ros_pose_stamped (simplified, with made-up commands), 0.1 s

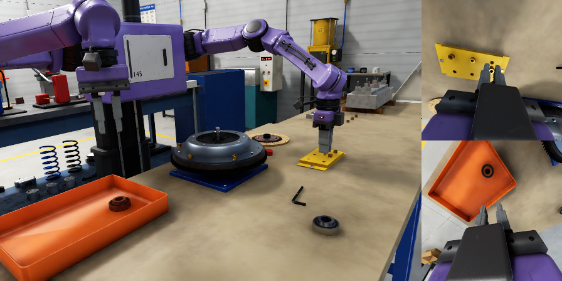R 411 -347 222, 0 0 -100, 49 87 0, 22. L 646 231 58, 0 0 -100, 1 -100 0, 12. Base. Camera 983 -679 361, -64 72 -28, 76 65 -5
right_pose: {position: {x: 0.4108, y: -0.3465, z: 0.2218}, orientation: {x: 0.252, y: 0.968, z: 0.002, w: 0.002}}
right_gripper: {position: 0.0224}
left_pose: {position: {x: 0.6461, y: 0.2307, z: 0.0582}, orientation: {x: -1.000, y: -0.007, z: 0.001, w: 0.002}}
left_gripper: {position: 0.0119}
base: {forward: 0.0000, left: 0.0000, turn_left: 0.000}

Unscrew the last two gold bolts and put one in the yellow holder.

right_pose: {position: {x: 0.4109, y: -0.3463, z: 0.2219}, orientation: {x: 0.252, y: 0.968, z: 0.002, w: 0.002}}
left_pose: {position: {x: 0.6462, y: 0.2306, z: 0.0531}, orientation: {x: -1.000, y: -0.007, z: 0.001, w: 0.002}}
left_gripper: {position: 0.0000}
base: {forward: 0.0001, left: 0.0000, turn_left: 0.000}
